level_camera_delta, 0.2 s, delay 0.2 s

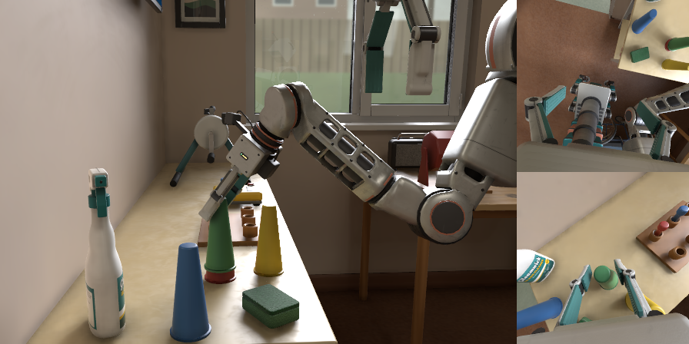R -88 246 913, -55 80 24, 41 0 91, 52. L 167 9 576, 0 100 0, -7 0 100, 144. Camera 399, 0 18 98, 100 0 0

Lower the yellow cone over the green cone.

R534460489501501502500
